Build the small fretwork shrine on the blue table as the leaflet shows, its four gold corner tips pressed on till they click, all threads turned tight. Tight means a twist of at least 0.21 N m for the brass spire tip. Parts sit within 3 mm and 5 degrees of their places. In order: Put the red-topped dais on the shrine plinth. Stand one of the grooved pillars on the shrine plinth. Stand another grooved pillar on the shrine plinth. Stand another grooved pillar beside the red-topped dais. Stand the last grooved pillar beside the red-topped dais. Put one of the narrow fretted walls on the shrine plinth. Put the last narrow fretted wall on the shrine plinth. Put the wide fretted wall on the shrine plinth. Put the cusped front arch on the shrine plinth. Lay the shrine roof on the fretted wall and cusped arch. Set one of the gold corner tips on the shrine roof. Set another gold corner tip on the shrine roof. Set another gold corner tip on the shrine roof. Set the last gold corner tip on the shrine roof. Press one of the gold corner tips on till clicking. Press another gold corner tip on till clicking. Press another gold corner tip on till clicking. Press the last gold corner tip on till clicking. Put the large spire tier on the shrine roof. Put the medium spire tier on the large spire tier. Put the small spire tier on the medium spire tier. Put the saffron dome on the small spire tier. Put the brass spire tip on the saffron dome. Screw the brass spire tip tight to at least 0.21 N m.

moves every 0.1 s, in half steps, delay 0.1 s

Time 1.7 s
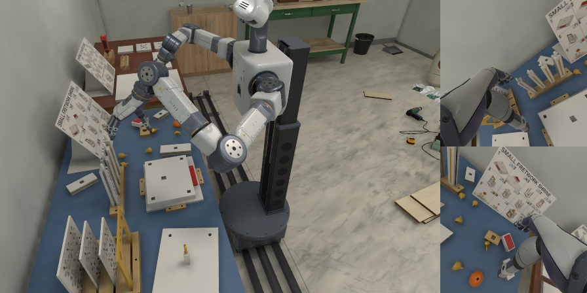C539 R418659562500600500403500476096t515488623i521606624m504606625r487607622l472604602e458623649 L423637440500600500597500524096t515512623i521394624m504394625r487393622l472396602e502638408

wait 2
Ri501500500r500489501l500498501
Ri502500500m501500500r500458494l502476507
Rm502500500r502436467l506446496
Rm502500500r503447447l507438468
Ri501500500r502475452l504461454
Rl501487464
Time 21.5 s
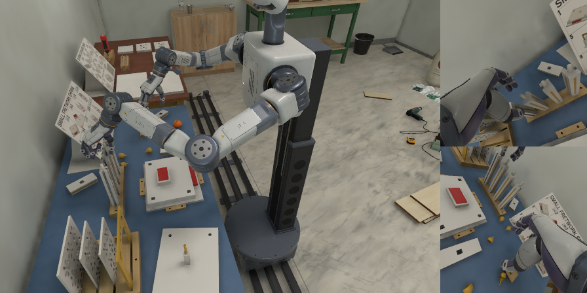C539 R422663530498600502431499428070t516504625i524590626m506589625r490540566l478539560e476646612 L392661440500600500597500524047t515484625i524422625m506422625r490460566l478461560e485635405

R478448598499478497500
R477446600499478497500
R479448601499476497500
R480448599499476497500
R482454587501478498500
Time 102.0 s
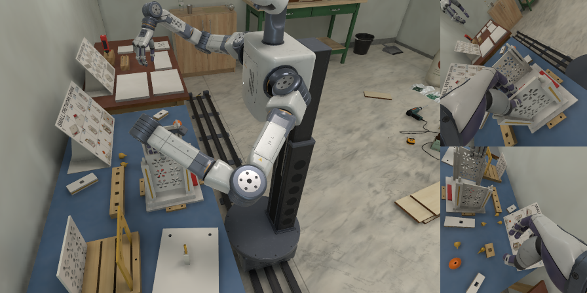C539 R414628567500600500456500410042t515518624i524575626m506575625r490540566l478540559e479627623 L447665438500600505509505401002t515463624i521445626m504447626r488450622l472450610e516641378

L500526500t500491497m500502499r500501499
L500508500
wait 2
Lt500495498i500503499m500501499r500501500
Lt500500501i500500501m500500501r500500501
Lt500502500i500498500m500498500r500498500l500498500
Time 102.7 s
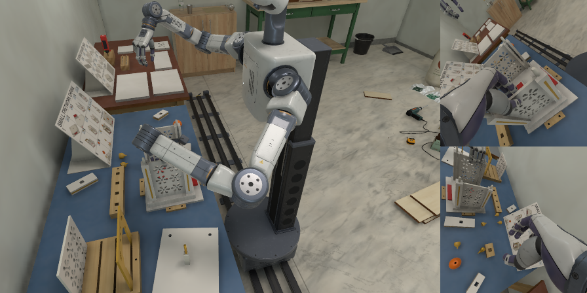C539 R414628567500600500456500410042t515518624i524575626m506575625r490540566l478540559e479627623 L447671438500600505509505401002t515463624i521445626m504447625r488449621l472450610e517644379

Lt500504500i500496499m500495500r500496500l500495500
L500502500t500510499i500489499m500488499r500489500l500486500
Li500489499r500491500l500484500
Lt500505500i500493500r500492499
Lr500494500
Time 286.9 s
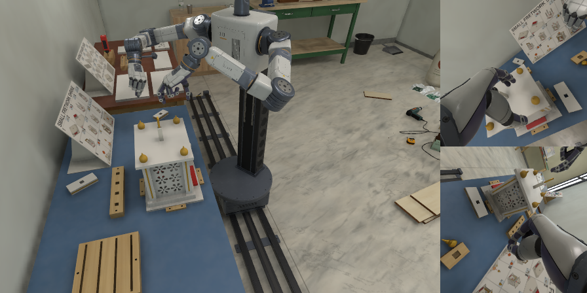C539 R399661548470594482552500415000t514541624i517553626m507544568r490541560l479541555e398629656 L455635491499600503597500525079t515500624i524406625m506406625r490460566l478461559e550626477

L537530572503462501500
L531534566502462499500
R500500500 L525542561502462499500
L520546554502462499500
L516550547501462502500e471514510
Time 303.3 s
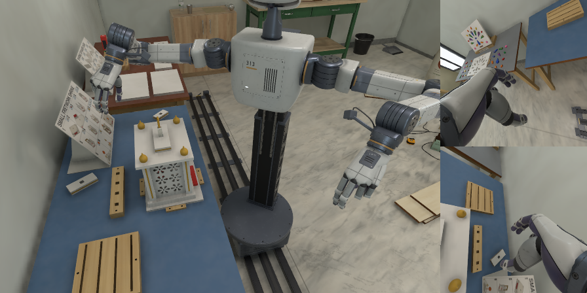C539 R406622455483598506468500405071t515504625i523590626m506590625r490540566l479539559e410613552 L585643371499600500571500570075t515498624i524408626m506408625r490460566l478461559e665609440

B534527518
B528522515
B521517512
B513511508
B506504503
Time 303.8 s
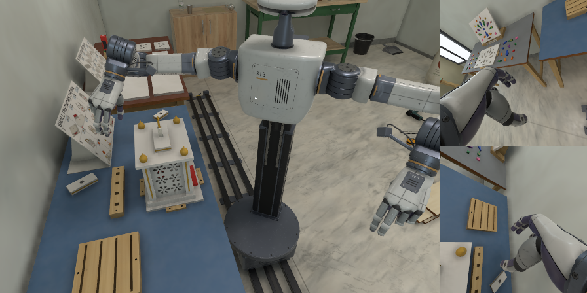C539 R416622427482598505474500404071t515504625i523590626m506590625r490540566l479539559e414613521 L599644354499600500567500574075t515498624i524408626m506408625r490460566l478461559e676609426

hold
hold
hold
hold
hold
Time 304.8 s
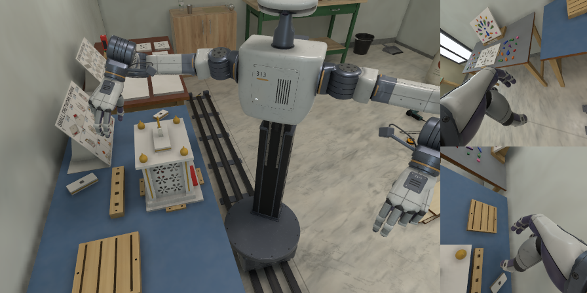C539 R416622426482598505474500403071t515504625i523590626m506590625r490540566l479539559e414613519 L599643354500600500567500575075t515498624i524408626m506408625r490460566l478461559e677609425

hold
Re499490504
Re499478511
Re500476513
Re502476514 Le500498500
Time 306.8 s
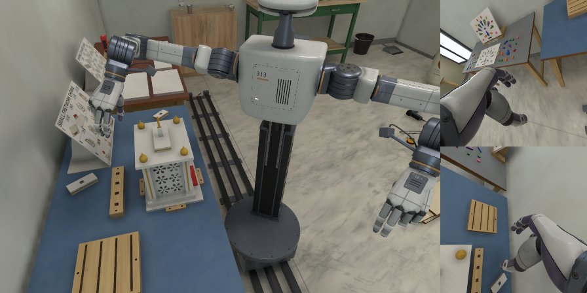C539 R416622426482598505474500403071t515504625i523590626m506590625r490540566l479539559e416597526 L599643354500600500567500575075t515498624i524408626m506408625r490460566l478461559e677609425

hold
hold
hold
R487512498500508500500
R474524495499516498500
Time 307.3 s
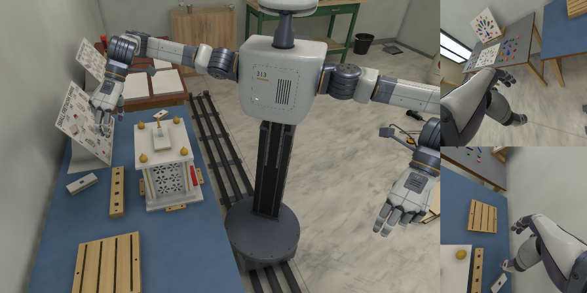C539 R416622426482598505474500404071t515504625i523590626m506590625r490540566l479539559e417595527 L599643354500600500567500575075t515498624i524408626m506408625r490460566l478461559e677609425

R458542492499528496500
R447552489498536494500
R439558491496540495500
R440558495496540495500
R444558500497538497500
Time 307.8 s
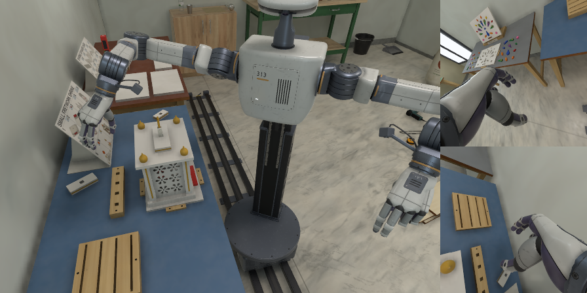C539 R404634424488599507448500414071t515504625i523590626m506590625r490540566l479539559e416596524 L599643354500600500567500575075t515498624i524408626m506408625r490460566l478461559e677609425

R444558502497540497500
R447558503495540497500e495516485
R447556505495540497500
R448558509495540497500
R449556511495540497500
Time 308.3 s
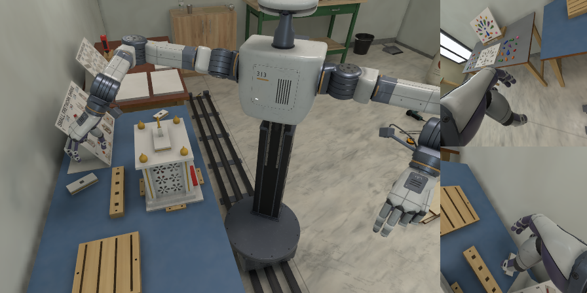C539 R390649425494600507422500437071t515504625i523590626m506590625r490540566l479539559e415599521 L599643354500600500567500575075t515498624i524408626m506408625r490460566l478461559e677609425

R452556514493538498500
R453556516493538498500
R454558520495540497500
R454558522495540497500
R457556525494540500500
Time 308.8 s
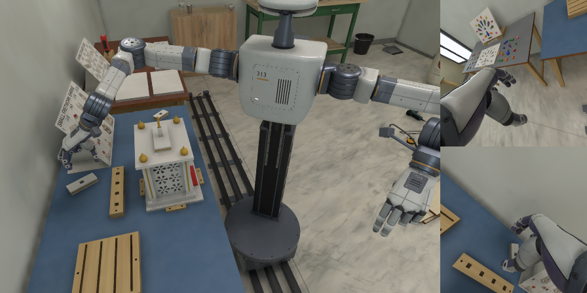C539 R378663429499600503405500468071t515504625i523590626m506590625r490540566l479539559e415601518 L599643354500600500567500575075t515498624i524408626m506408625r490460566l478461559e677609425

R457556530494540500500
R459554531494540500500
R460554533494540500500
R463554536494538502500
R463556538494538502500
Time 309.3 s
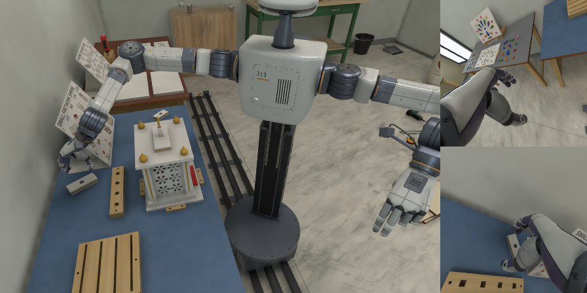C539 R367677436500600498400500503071t515504625i523590626m506590625r490540566l479539559e414604514 L599643354500600500567500575075t515498624i524408626m506408625r490460566l478461559e677609425

R464556542494540502500
R465554544494540502500e499524490 Le501500502
R468554547494540502500e498524492
R469554549494540502500e501522489
R471554550495540504500
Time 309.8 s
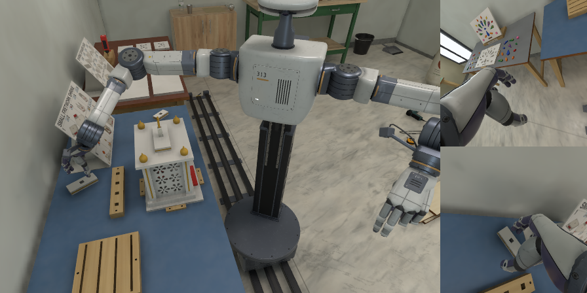C539 R359691447497600493407500536071t515504625i523590626m506590625r490540566l479539559e414609512 L599643354500600500567500575075t515498624i524408626m506408625r490460566l478461559e677609425

R472554554495540504500
R473554556495540504500
R473552556497538503500
R479542548497530503500
R486532536499524502500
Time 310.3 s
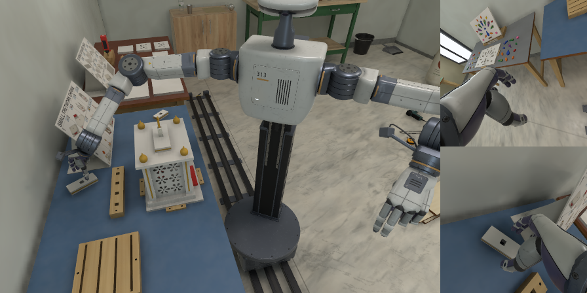C539 R351705460492599490424500566071t515504625i523590626m506590625r490540566l479539559e414614508 L599643354500600500567500575075t515498624i524408626m506408625r490460566l478461559e677609425

R492516521499514502500
R498506507
hold
hold
hold
R494514495t500501500m500499500
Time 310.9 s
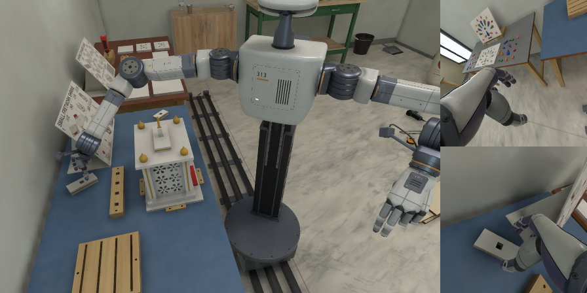C539 R350708464490599490430500572071t515504625i523590626m506590625r490540566l479539559e414616507 L599643354500600500567500575075t515498624i524408626m506408625r490460566l478461559e677609425

R491528490499500498500t500509500i500496500m500495499r500501498l500500499
R488546487t500502500i500499500m500498500r499500500l500499500
R488554487t500509500i500495500m500495500r500501498l500500498
R491550490t500507500i500492500m500491501r500500501l500500501
R494534495t500510500i500489500m500488500
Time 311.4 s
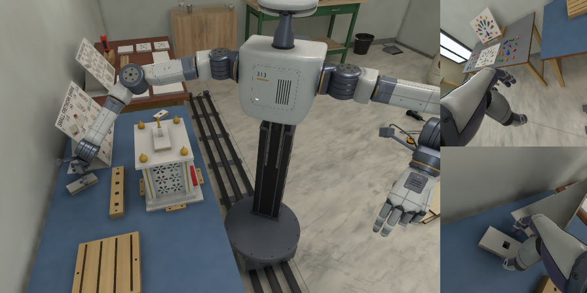C539 R348716462491599490430501572063t515509625i523587626m506587625r490540565l479539559e415622500 L599643354500600500567500575075t515498624i524408626m506408625r490460566l478461559e677609425

R498518499t500503500i500490500m500495500
Rt500498500i500495500m500495500
Rt500503499i500499499m500497499
Rt501514498i500496499m500493498r500500498l500500498
Rt502523496i499493499m500492498r500500497l501500497
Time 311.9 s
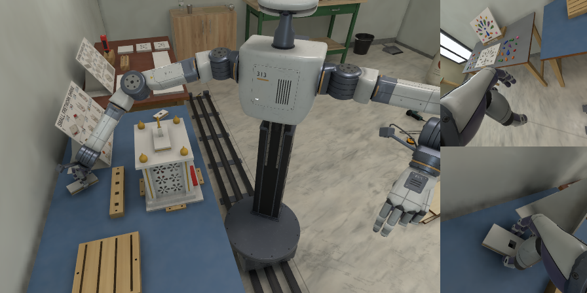C539 R347721461490599490430501572048t515514625i524577626m506577626r490540566l479539560e416625497 L599643354500600500567500575075t515498624i524408626m506408625r490460566l478461559e677609425

Rt502523496i499491499m500491498
R501500502t501523495i499489498m500489497r500500497l501501497
Rm500488497r500500497
Rl500500498
Rr500500497l500500498
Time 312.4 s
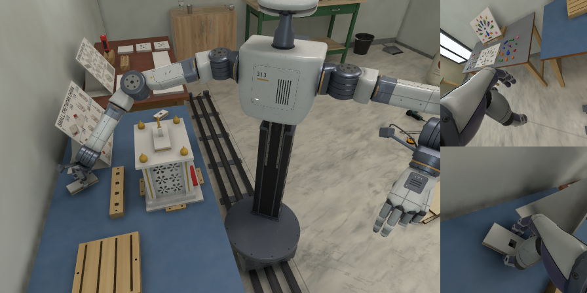C539 R347721461490599490430500572045t515517624i524577625m507577625r490540561l479540555e416625497 L599643354500600500567500575075t515498624i524408626m506408625r490460566l478461559e677609425

hold
Rm499488497r500500497l500501498
hold
R500494500
R500482500r499501498l500501498
R503454497500494500500e490466522
R511420495500486500500e488442550
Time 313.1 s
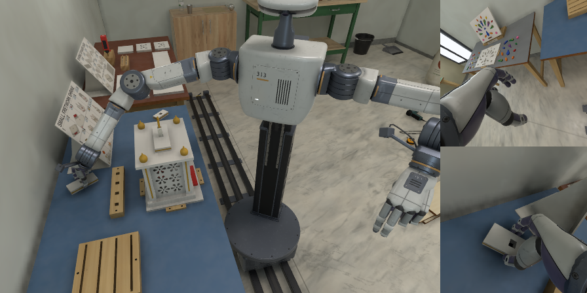C539 R347719461490599490430500572045t515517624i524577625m506577625r490540558l479541552e416624498 L599643354500600500567500575075t515498624i524408626m506408625r490460566l478461559e677609425

R526400488500478500500r500502499
R547402482500472500500
R565412472499468498500
R577422465499464498500
R582428461500464500500
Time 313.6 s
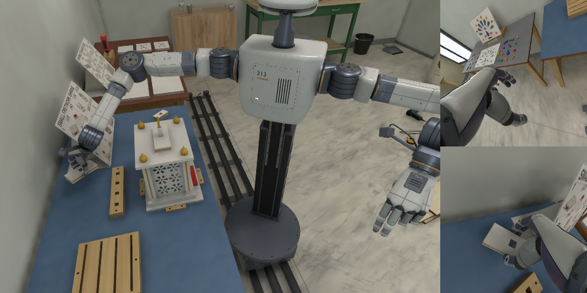C539 R356698458492599489418500557044t515517624i524577625m506577625r490543556l478542551e414612514 L599643354500600500567500575075t515498624i524408626m506408625r490460566l478461559e677609425

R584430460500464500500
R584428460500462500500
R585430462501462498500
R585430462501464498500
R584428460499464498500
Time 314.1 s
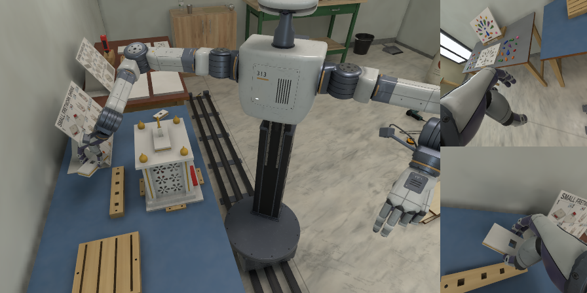C539 R377679448496599487404500528044t515517624i524577625m506577625r490543556l478542551e416609527 L599643354500600500567500575075t515498624i524408626m506408625r490460566l478461559e677609425

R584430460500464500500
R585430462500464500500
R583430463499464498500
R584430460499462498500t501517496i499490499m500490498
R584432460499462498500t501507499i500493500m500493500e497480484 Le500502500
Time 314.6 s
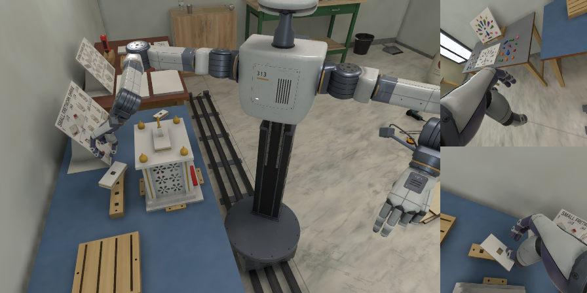C539 R398661439500599486400500497016t516536621i523567623m506566623r490543556l478542551e416607529 L599643354500600500567500575075t515498624i524408626m506408625r490460566l478461559e677609425

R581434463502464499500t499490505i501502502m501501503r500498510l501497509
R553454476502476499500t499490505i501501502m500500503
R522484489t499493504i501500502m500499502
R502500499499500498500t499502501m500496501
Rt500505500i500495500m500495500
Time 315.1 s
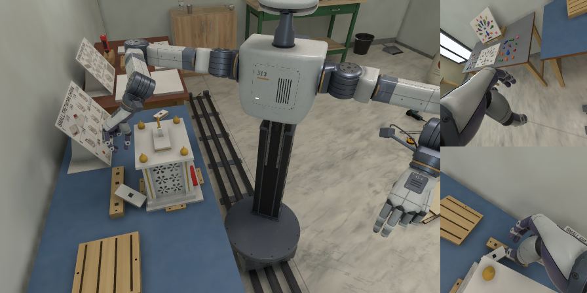C539 R414648432503599488404500473018t515531624i524565625m506563625r490541565l479538559e416604526 L599643354500600500567500575075t515498624i524408626m506408625r490460566l478461559e677609425

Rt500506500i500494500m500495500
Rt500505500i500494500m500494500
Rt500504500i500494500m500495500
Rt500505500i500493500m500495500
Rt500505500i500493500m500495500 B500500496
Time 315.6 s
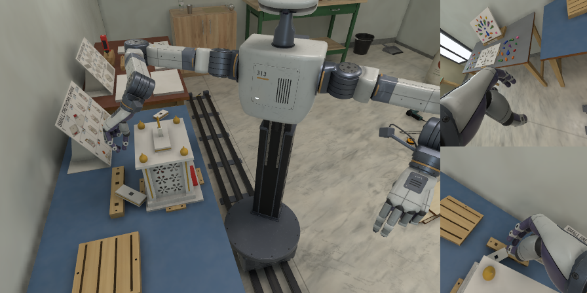C539 R414649432504599487404501474002t515538625i524557626m506555626r490541566l479539560e416604526 L599643354500600500567500575075t515498624i524408626m506408625r490460566l478461559e677609425

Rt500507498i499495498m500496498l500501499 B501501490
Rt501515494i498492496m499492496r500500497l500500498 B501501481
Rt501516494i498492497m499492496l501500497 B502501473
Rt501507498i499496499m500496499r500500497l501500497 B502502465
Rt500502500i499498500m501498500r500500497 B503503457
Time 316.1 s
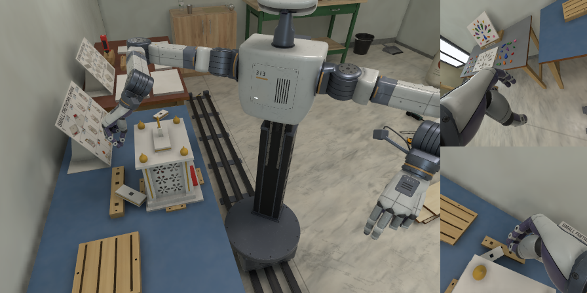C539 R411648439503599487402500479000t515544624i524551625m505550625r490541564l479539558e417604533 L591643351499600500570500571075t515498624i524408626m506408625r490460566l478461559e672609418

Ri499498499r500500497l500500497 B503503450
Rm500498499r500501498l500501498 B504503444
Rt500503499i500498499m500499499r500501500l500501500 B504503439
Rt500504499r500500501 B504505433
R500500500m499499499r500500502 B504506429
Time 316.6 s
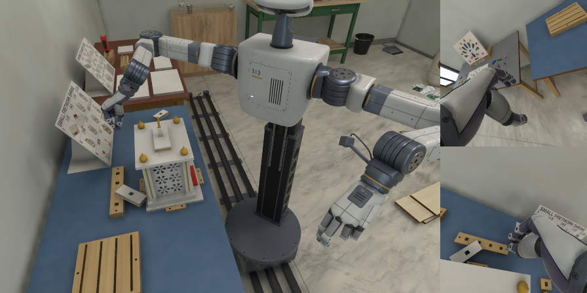C539 R401649466501599487400501498000t515542625i524551625m507550626r490541560l479540555e426604557 L562643345500600500583500556075t515498624i524408626m506408625r490460566l478461559e654609395

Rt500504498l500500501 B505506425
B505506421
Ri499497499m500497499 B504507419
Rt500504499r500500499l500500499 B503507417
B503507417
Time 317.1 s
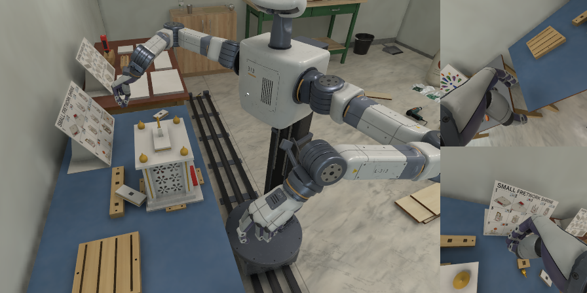C539 R398649508497599487404501526000t515543624i524551625m506551625r490541562l479540556e448604589 L518643347500600500595500530075t515498624i524408626m506408625r490460566l478461559e621609368

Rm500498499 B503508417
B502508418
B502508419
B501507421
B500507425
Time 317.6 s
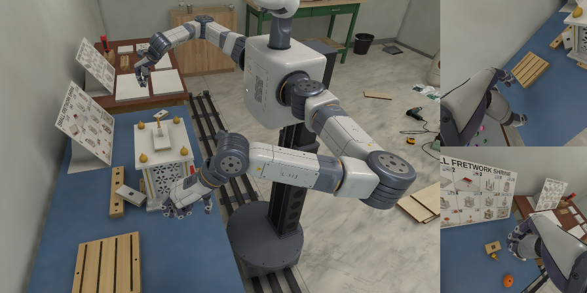C539 R410648553493599488416501555000t515543624i524551625m506550625r490541561l478540555e482604614 L474643363500600500600500500075t515498624i524408626m506408625r490460566l478461559e579609352

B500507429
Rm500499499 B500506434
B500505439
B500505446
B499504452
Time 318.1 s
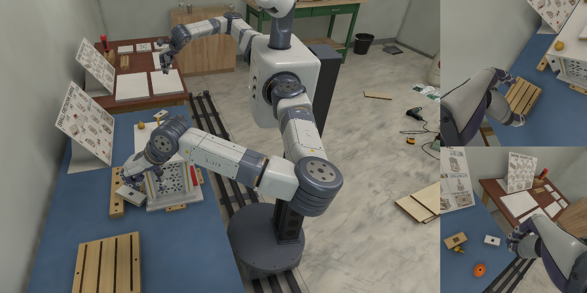C539 R432648587490599490433501574000t515543624i524551625m506551625r490541561l478540555e516604627 L444643386500600500596500474075t515498624i524408626m506408625r490460566l478461559e542609348

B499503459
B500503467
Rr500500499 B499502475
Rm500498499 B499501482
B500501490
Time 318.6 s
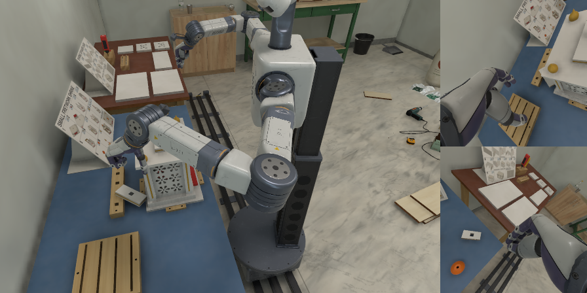C539 R447649603489599492445501583000t515543624i524551625m506551625r490541561l478540555e537604631 L431643403500600500592500460075t515498624i524408626m506408625r490460566l478461559e523609351

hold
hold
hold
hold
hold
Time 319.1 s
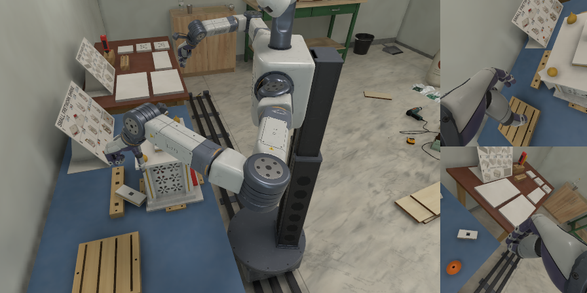C539 R449649604489599492446501584000t515543624i524551625m506551625r490541561l478540555e539604631 L430643404500600500591500459075t515498624i524408626m506408625r490460566l478461559e520609351

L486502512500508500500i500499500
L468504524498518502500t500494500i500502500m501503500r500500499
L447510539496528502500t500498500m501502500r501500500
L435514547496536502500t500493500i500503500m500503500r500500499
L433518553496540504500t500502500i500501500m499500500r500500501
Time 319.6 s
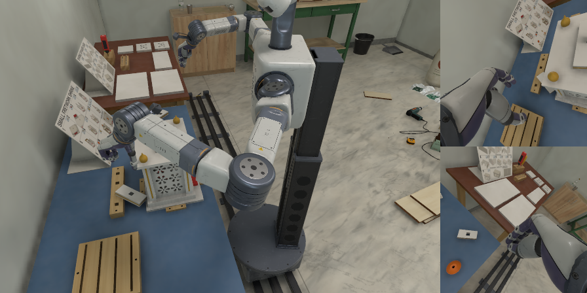C539 R449648604489599492446500584000t515543624i524551625m506551625r490541561l478540555e539604631 L422644410499600499584500446070t515495624i524410626m507410625r490460566l478461559e513611353

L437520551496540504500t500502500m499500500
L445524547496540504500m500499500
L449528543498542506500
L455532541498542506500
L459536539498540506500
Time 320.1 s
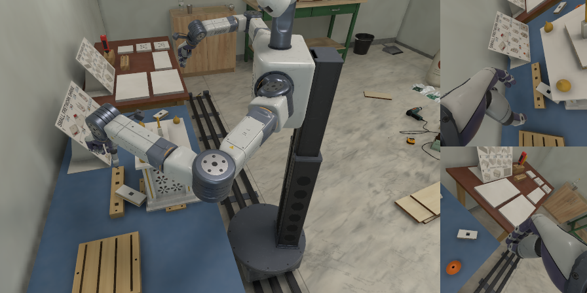C539 R449649604489599492446501584000t515543624i524551625m506551625r490541561l478540555e539604631 L407650422495600497560501420071t515496624i524411626m506410625r490460566l478461559e494616363

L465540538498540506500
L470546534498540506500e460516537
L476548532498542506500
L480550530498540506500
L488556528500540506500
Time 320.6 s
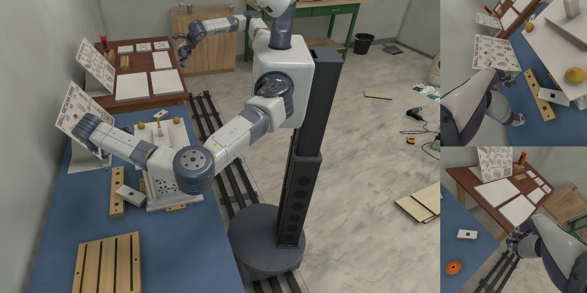C539 R449649604489599492446501584000t515543624i524551625m506551625r490541561l478540555e539604631 L399661431489599498527501404071t515496624i524411626m506410625r490460566l478461559e482621373

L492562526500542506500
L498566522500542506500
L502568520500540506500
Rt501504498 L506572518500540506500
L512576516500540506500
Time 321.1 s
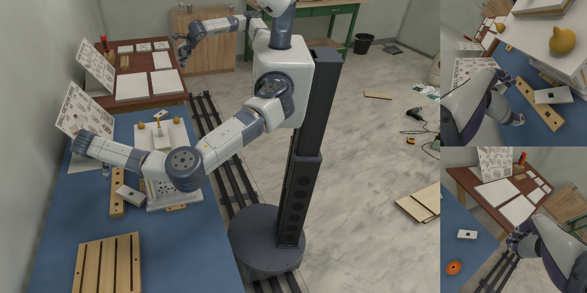C539 R449649604489599492446501584000t515543624i524551625m506551625r490541561l478540555e539604631 L398677437484599503492501400071t515496624i524411626m506410625r490460566l478461559e476629382

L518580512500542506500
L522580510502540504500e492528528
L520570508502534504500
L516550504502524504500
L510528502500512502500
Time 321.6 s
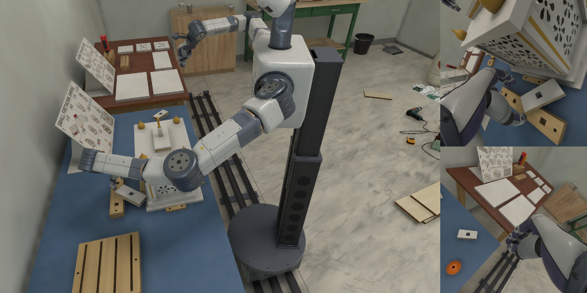C539 R449649604489599492446501584000t515543624i524551625m506551625r490541561l478540555e539604631 L402696440482598509460501408071t515496624i524411626m506410625r490460566l478461559e473636390

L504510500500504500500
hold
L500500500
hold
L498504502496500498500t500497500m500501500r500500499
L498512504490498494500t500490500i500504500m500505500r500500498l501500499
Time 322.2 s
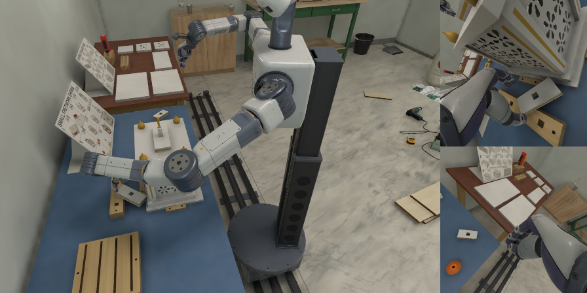C539 R449649604489599492446501584000t515543624i524551625m506551625r490541561l478540555e539604631 L403699440482598510457501410071t515496624i524411626m506410625r490460566l478461559e473638391

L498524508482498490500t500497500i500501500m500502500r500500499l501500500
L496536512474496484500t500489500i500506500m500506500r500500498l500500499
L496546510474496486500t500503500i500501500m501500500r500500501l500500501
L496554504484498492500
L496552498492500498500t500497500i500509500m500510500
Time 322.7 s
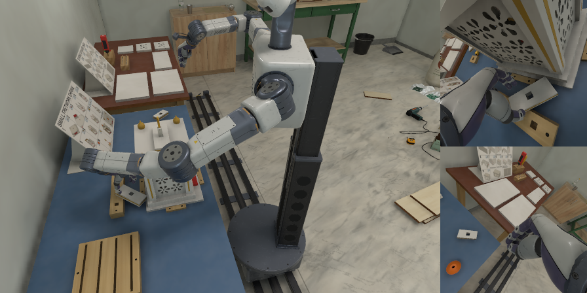C539 R449649604489599492446501584000t515543624i524551625m506551625r490541561l478540555e539604631 L402707441492599493459490410058t515488625i524415626m506415625r490460565l479461559e468638401

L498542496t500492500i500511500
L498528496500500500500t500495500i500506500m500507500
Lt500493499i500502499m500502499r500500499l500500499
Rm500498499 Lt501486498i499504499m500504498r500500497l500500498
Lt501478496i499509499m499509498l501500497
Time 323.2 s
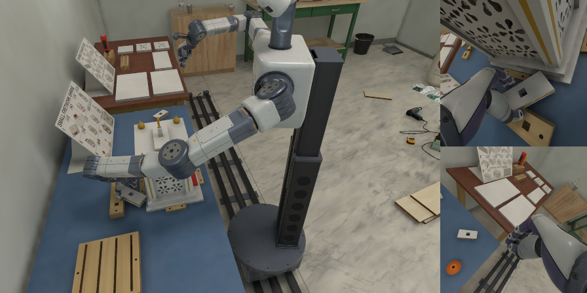C539 R449649604489599492446501584000t515543624i524551625m506551625r490541561l478540555e539604631 L402715441493599492458490410047t515485624i524422625m506422625r490460566l479461559e466641407

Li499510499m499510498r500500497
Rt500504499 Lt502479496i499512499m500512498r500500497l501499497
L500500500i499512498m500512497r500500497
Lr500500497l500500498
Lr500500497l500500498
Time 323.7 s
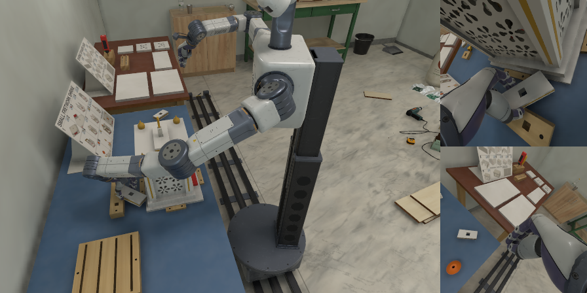C539 R449649604489599492446501584000t515542624i524551625m506551625r490541561l478540555e539604631 L402715441493599492458490410045t515483624i523423625m506424625r490460561l479460555e466641407

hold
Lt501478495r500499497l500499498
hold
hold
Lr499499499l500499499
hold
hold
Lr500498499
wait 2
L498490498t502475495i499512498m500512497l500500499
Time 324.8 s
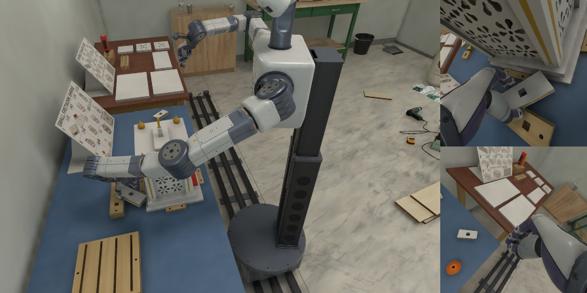C539 R449649604489599492446501584000t515542624i524551625m506551625r490541561l478540555e539604631 L402715441493599492458490410044t515483624i523423625m506424625r490457556l478458551e466641407

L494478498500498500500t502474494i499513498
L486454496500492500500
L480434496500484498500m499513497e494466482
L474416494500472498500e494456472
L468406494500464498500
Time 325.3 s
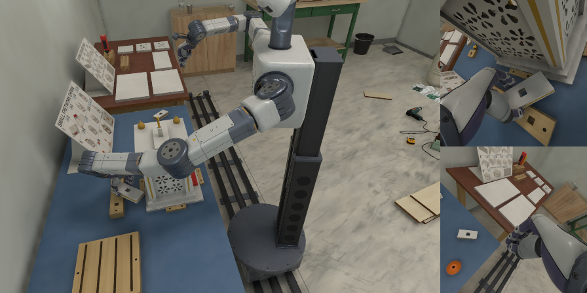C539 R449649604489599492446501584000t515542624i524551625m506551625r490541561l478540555e539604631 L400707440494599491463490408044t515483624i523423625m507424625r490457556l478458551e466638404

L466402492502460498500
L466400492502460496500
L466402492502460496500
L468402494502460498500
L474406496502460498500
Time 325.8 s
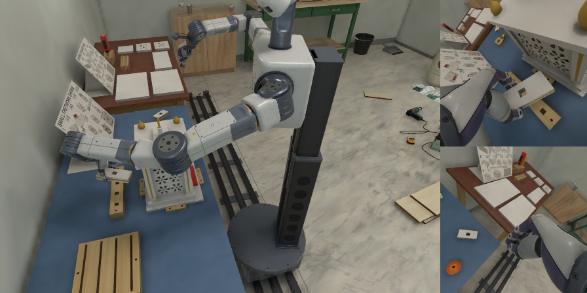C539 R449649604489599492446501584000t515542624i524551625m506551625r490541561l478540555e539604631 L391682438499600491496491400044t515483624i523423625m506424625r490457556l478458551e465627399

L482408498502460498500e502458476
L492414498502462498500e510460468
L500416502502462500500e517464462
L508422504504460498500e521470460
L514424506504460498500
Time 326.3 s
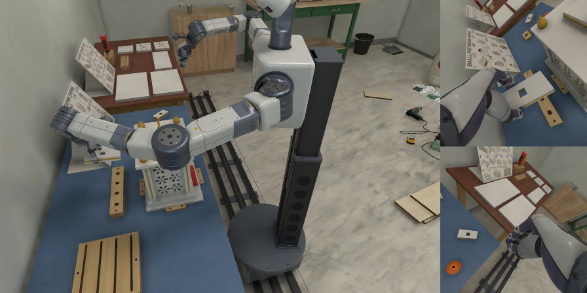C539 R449649604489599492446501584000t515542624i524551625m506551625r490541561l478540555e539604631 L388659438503600493530493405044t515483624i523423625m506424625r490457556l478458551e467617392

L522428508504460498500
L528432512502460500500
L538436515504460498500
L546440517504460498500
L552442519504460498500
